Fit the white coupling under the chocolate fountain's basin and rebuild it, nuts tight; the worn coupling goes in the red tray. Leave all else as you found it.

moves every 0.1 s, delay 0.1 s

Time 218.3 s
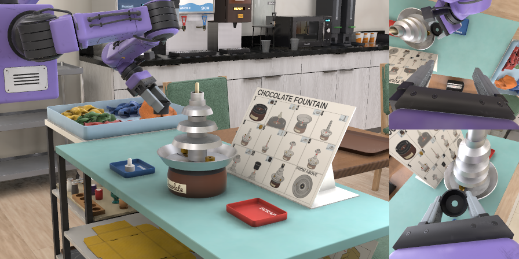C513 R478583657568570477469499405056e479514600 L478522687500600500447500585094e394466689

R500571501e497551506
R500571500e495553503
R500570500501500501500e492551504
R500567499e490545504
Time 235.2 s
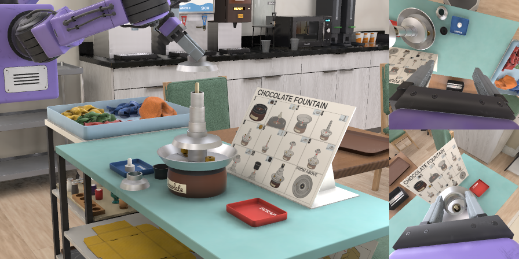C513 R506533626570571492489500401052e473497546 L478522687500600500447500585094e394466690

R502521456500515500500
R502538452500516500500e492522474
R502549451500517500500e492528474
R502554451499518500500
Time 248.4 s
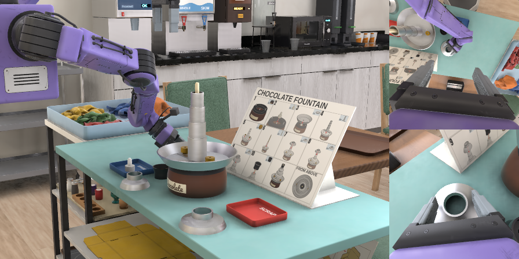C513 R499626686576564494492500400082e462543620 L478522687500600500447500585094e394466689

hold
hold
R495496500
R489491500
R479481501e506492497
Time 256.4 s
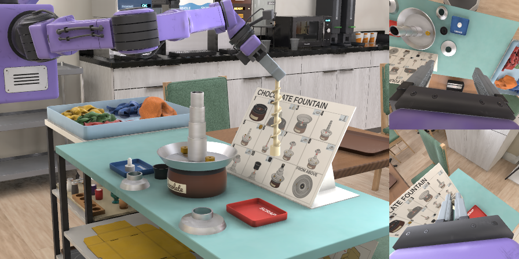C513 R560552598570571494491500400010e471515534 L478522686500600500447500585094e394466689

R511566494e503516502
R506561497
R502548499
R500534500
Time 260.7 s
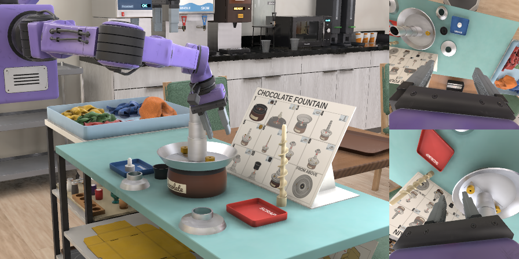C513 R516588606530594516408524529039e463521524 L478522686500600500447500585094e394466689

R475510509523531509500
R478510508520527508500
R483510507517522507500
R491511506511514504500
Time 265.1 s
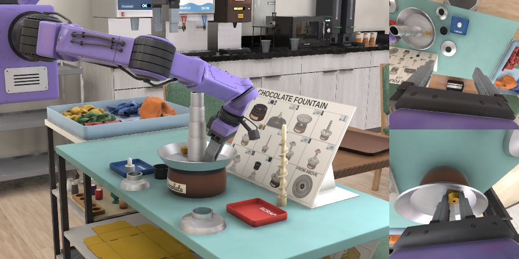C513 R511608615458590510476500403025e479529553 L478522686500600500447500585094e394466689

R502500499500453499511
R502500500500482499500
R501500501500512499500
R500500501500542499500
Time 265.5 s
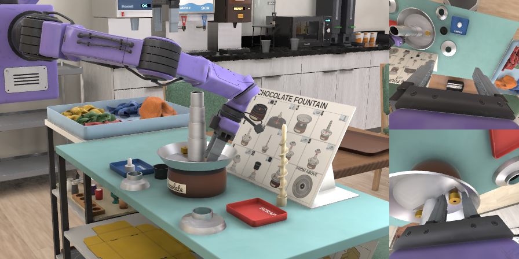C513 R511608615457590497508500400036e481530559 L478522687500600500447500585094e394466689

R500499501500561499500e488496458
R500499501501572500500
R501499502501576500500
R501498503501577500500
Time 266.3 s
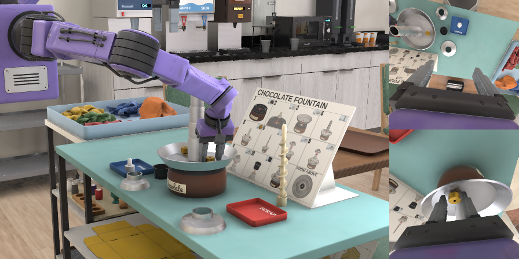C513 R512608616497591541400501493036e468525531 L478522686500600500447500585094e394466689

R503498500502565500500
R503500499502561500500
R502501499501555500500
R501501499501538500481
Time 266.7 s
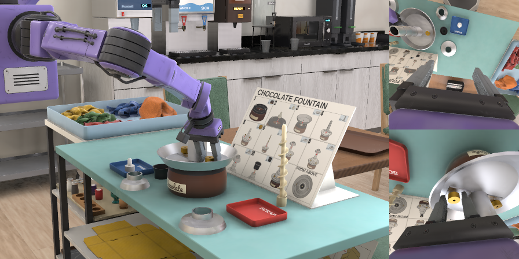C513 R513608616525591534419500558036e466524528 L478522686500600500447500585094e394466689

R500500500501509500500
R500499501500482500500
R499499502500461500500
R498499502500452500500e499503500
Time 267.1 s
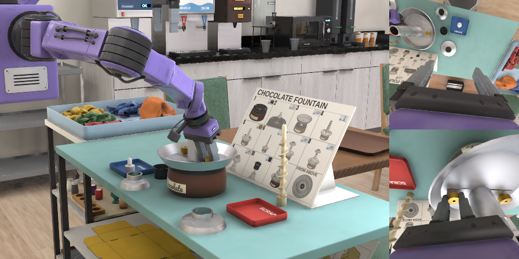C513 R513608616523591535416500555025e466524528 L478522686500600500447500585094e394466689

R498499502501448500500
R498499501501446500490
R498499501501444500500
R498499500501441499500
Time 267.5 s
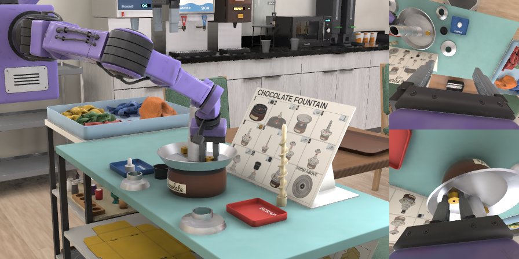C513 R512608616499591542400500498025e468525530 L478522687500600500447500585094e394466689

R499499500501437500500
R499499499501433500500e522509537
R500499499501429500500
R501500498501426500500
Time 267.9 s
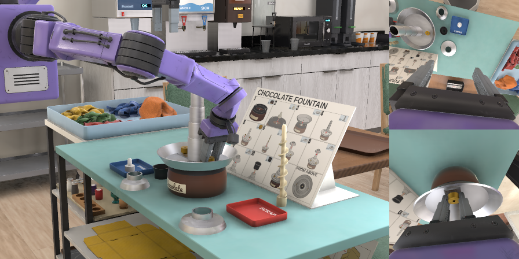C513 R511608616471591531427499432025e475527541 L478522687500600500447500585094e394467689

R501500498501425499500
R502500499501430499500e516508549
R503500499501440499500
R503500500501461499511
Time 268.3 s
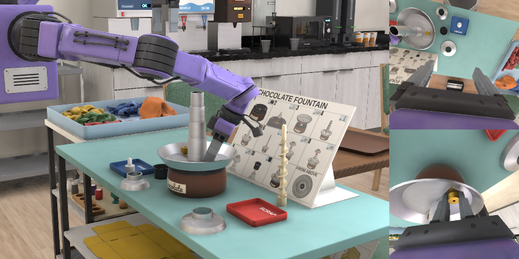C513 R511608615457590501497499400025e480530557 L478521686500600500447500585094e394466689

R503500501501492499500
R503500502501524499500
R501500501501550500500e491497466
R500499501501565500500
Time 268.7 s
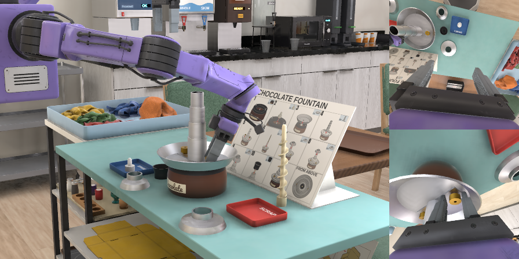C513 R511608615458591505488500401036e480529555 L478522687500600500447500585094e394466689

R500498502501573500500
R500498502500577500500e476492446
R501498503501578500500
R501498503501577500500
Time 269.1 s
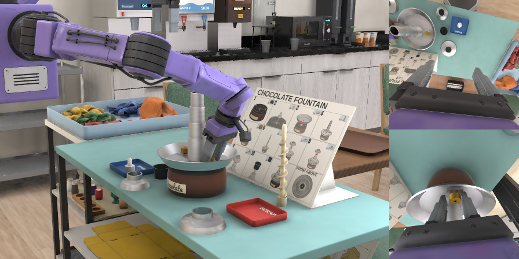C513 R512608616476591534418500442036e473527539 L478522686500600500447500585094e394466689

R502498503501574500500
R502498502502570500500
R502498501502567500500
R502499500502564500500
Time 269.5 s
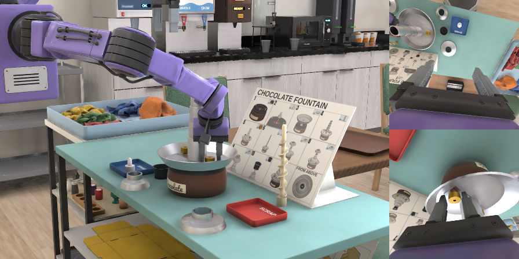C513 R512608616509591540402501519036e467524529 L478521686500600500447500585094e394466689

R502500499502558500500e496502496
R501501499501550500481
R501501499501527499500
R501499500501500499500
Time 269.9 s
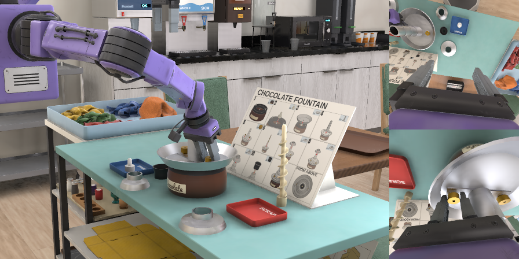C513 R513608615529591530428500569025e466524528 L478522686500600500447500585094e394466689

R499499502500474500500
R499499502500459500500
R498499502500451500500
R498499502500449500500
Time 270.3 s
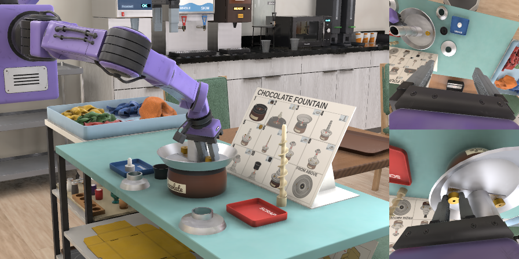C513 R512608616516591539408500539025e466524528 L478522686500600500447500585094e394466689

R498499501500448500500
R498499501500447500500e511506515
R499499500501444500500
R499499500501440500500
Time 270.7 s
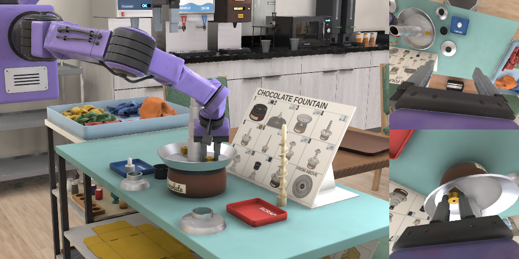C513 R512608616491591541402500480025e469525532 L478522687500600500447500585094e394467689

R500499499501435500500
R500499499501432499500
R501500499501430499500e522509548
R502500499501430499500
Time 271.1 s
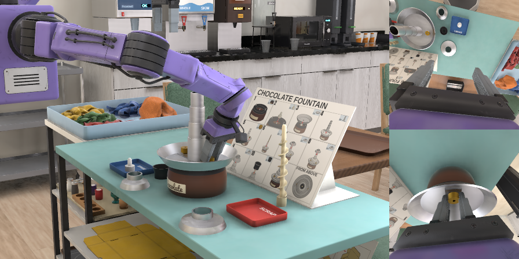C513 R511608615465590525441499419025e477527545 L478522687500600500447500585094e394467689

R503500499501437499500
R503500499501447499500
R503501500501465499500
R503501501501481499500
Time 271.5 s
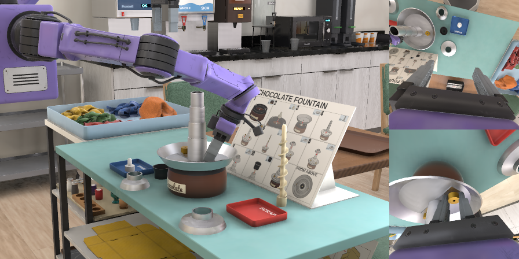C513 R510608614457590499500500400025e481529558 L478521686500600500447500585094e394466689

hold
hold
hold
R503500502501513499511e498503491
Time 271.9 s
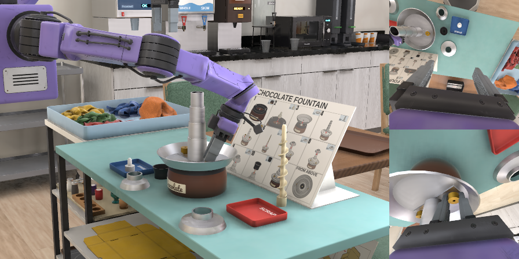C513 R510608614457590497507500400025e481529559 L478521686500600500447500585094e394466689

R503500502501529499500
R502500502500548499500
R501499501500560499500
R500498501500568500500e481493451
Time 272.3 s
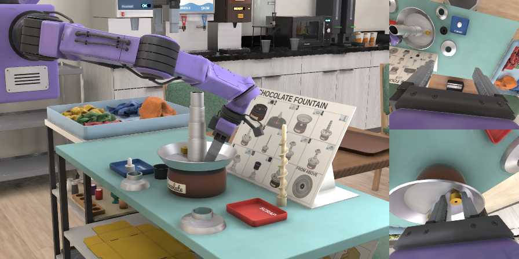C513 R511608616461591514465500406036e479528551 L478522687500600500447500585094e394466690

R500498502501572500500
R501499502501574500500
R502499503501574500500
R502498502501572500500
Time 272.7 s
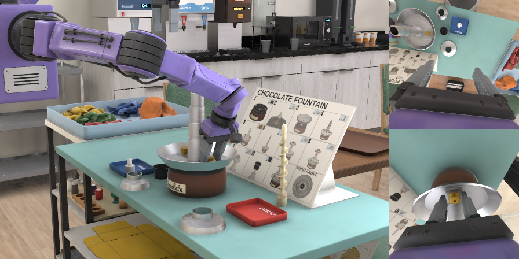C513 R512608616484591538408500461036e471525535 L478522686500600500447500585094e394466690

R502498502502570500500
R502498501502567500500e485497481
R502499500502564500500
R502500499501558500500
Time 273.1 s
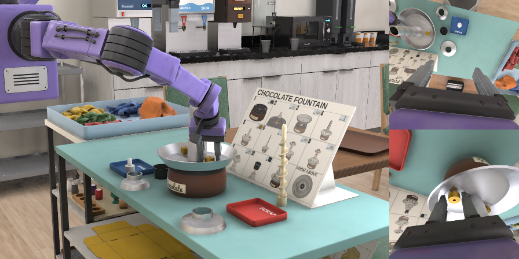C513 R512608616515591539407500536036e466524528 L478521686500600500447500585094e394466689

R501501498501551500481
R501501499501530499500
R501499500501503499500
R500499502500476500500
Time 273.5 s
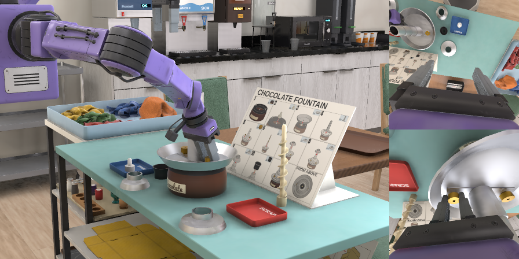C513 R513608615530591530428500569025e466524528 L478522687500600500447500585094e394466689

R499499502500459500500
R498499502500450500500e500502501
R498499502500447500500
R498499501500446500500
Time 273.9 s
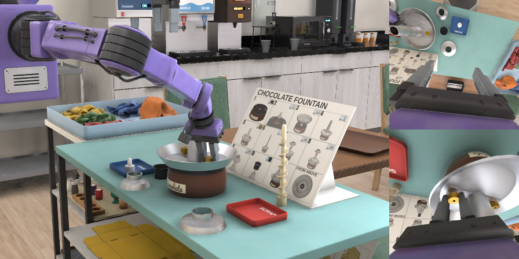C513 R512608616511591540404500527025e466524528 L478522686500600500447500585094e394466689

R498499501500445500500
R499499500501442500500
R499499500501437500500e520508531
R499500499501432499500
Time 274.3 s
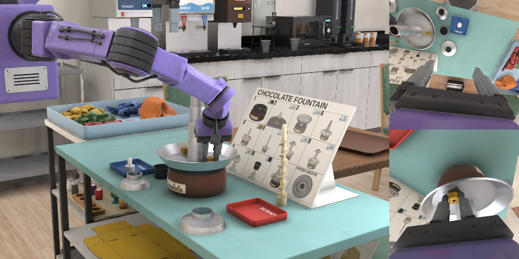C513 R511608616484591539407499463025e471525535 L478522687500600500447500585094e394466689

R500500499501428499500
R501500499501426499500
R502500499501425499500e521510554
R503500499501431499500
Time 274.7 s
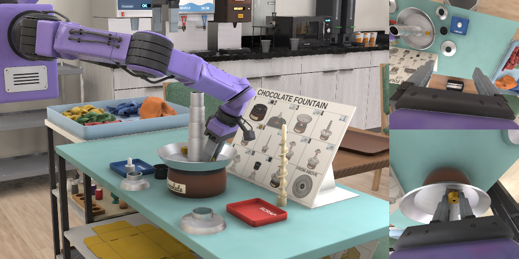C513 R510608615460590515463499407025e479527550 L478521686500600500447500585094e394466689

R503501499501441499511
R503501500501467499500
R503500501501498499500
R501500501500530500500
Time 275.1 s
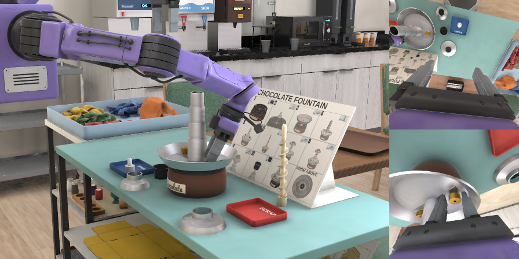C513 R511608615458590496509500400036e481529559 L478522687500600500447500585094e394466689

R500499501500554500500e489497463
R500498502500568500500
R500498502501575500500
R501498503501577500500
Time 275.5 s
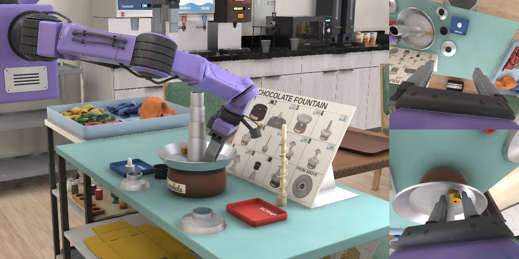C513 R511608615465591522446500416036e477527546 L478522686500600500447500585094e394466689

R501498503501578500500e473493450
R501498503501576500500
R502498502501573500500
R502498502502569500500
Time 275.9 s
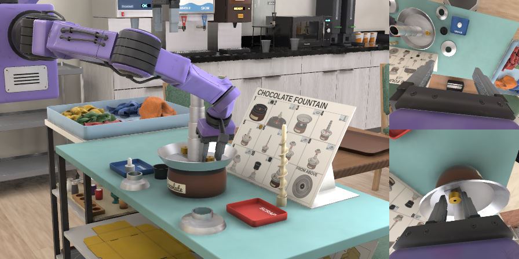C513 R512608616495591541401500486036e469524532 L478522686500600500447500585094e394466690

R503499501502566500500
R503499500502563500500
R502500498501557500500
R501500498501547499481
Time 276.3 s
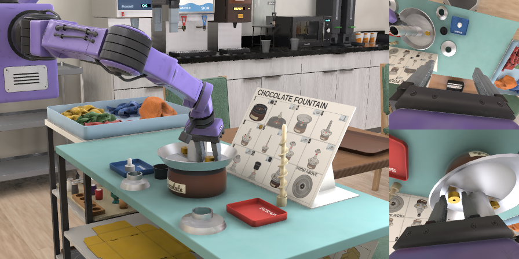C513 R513608616523591535416500554036e466523528 L478522686500600500447500585094e394466690

R500500499501521499500
R500500501500494499500e498503498
R499500502500470500500
R499499502500457500500
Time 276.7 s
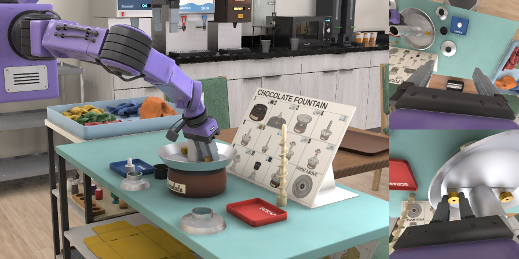C513 R513608616526591533421500561025e466524528 L478522686500600500447500585094e394466689

R498499502500451500500
R498499501500449500500
R498499501500448500500
R498500500500447500500
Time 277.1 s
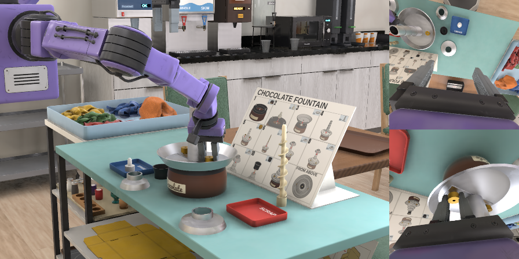C513 R512608616504591542400500509025e467523529 L478522687500600500447500585094e394466689

R499500500500444500490e516506523
R499500500500440499500
R500500499500435499500
R501500499500431499500
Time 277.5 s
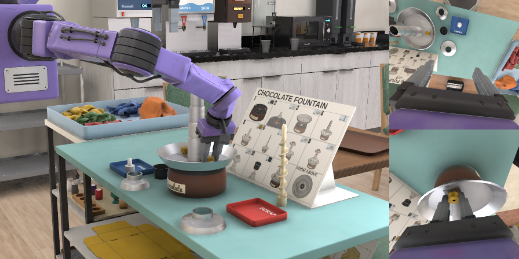C513 R511608616477591535416500446025e473525538 L478521687500600500447500585094e394466689

R502500498500429500500e522509549
R503501498501430500500
R503501499501439499500
R504501499501450499500
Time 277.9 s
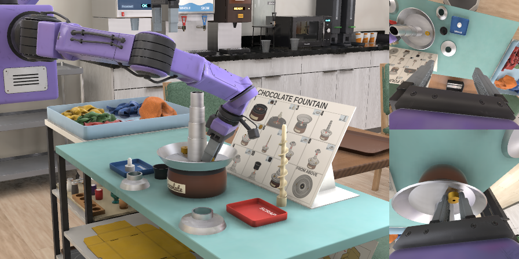C513 R510608615458590509478500403025e479528553 L478521686500600500447500585094e394467689

R504501500501468499500
hold
hold
hold
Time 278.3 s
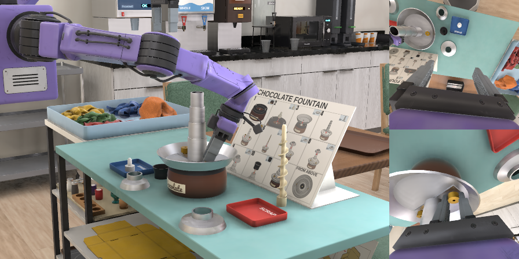C513 R510608614457590497506500400025e481528558 L477521686500600500447500585094e394467689

hold
R504501502501513499511
R504501503501528499500
R503500502500547499500e490498467
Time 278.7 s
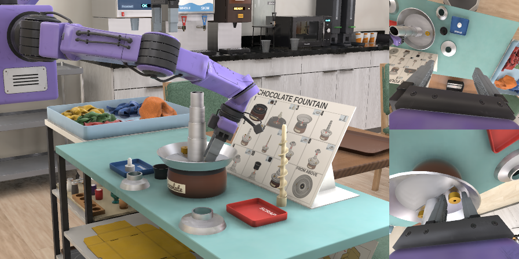C513 R511608615457590502495500400036e481528557 L478522687500600500447500585094e394467689

R501499501500560500500
R499498501500569500500
R499498502501572500500
R500498503501574500500
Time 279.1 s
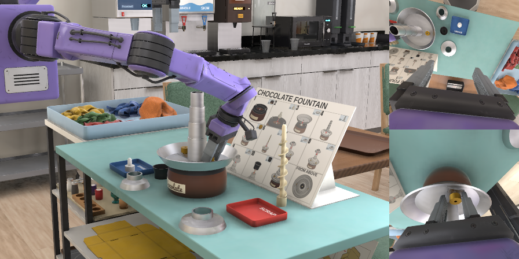C513 R511608615470591529431500428036e475526542 L478521686500600500447500585094e394466689

R502498503501574500500e474494457
R502498503501572500500
R502498502501569500500
R502498501502566500500
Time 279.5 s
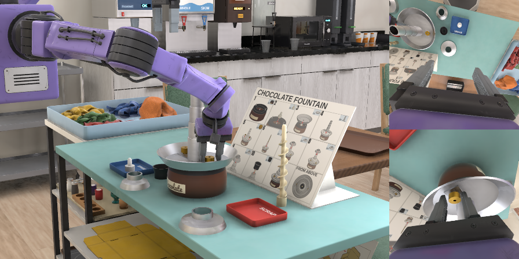C513 R512608616501591541400500501036e468524530 L478522686500600500447500585094e394466689

R503499500502564500500
R503500499501558500500
R502501499501551499481
R501500499501530499500
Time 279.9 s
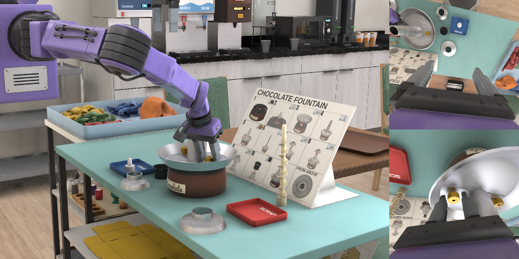C513 R513608616526591532422500562027e466523528 L478522686500600500447500585094e394466689

R500500500501502499500
R499500501500476500500
R498500501500459500500
R498499501500450500500e499503500
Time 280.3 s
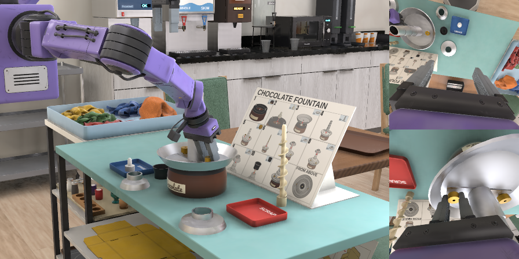C513 R513608616523591536416500554025e466523528 L478522686500600500447500585094e394466689

R498499501500448500500
R498500501500446500500
R498500500500445500500
R499500500500442500500
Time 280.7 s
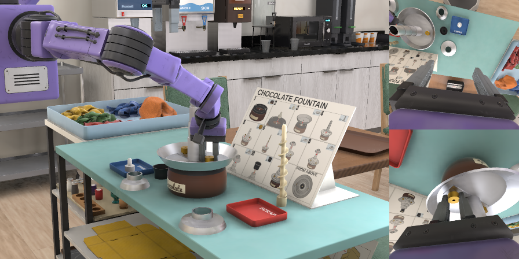C513 R512608616498591542400500497025e468523530 L478522687500600500447500585094e394466689

R499500499500438500500
R500500498500433499500e522509537
R501500498500428499500
R502500498501426499500
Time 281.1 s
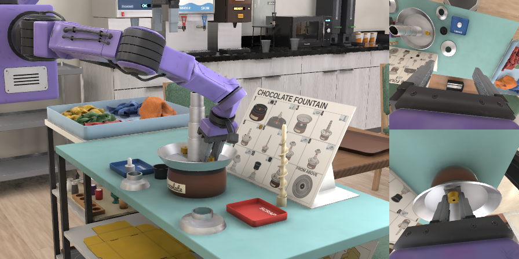C513 R510607615470591530428499431025e475526541 L478522687500600500447500585094e394467689

R503501498501425499500
R504501498501431499500e515508547
R504501499501441499511
R505501500501467499500
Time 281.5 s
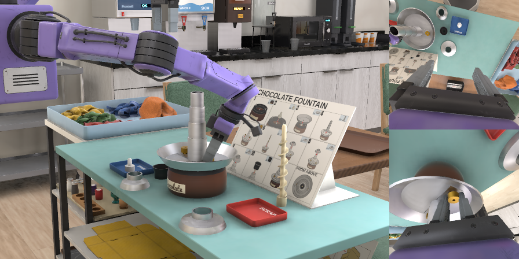C513 R510607614457590501498500400036e481528557 L478521686500600500447500585094e394466689

R503501501500498499500
R501500501500530499500
R499499501500554499500
R500498501500568500500e484496453
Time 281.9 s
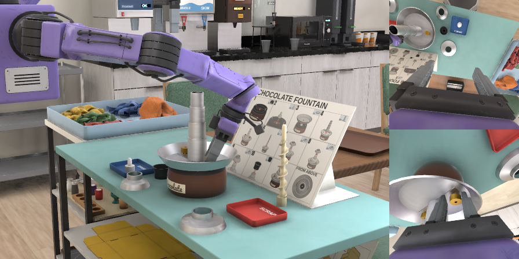C513 R511608615459591507483500401036e480527554 L478522687500600500447500585094e394466689

R500498502501575500500
R501498503501577500500
R501499503501578500500
R502498503501576500500
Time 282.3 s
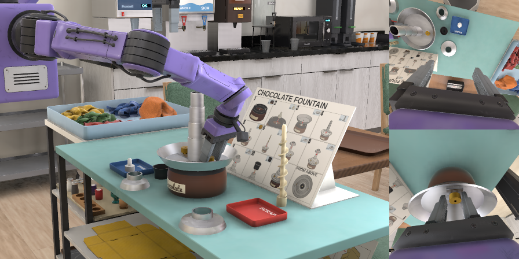C513 R512608616479591535415500448036e473525538 L478522686500600500447500585094e394466690

R502498502501573500500
R502498502502569500500e482497476
R502499501502566500500
R503500499502563500500
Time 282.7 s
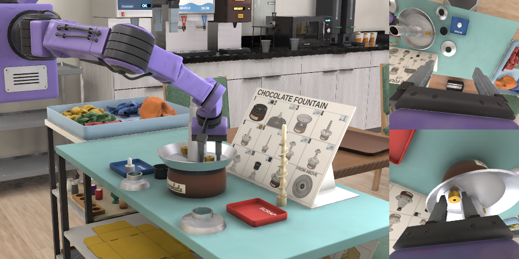C513 R512607616511591540403501524036e467523529 L478522686500600500447500585094e394466690

R502500498501557500500
R501500498501547499481
R501500500501521499500
R500500501501494500500
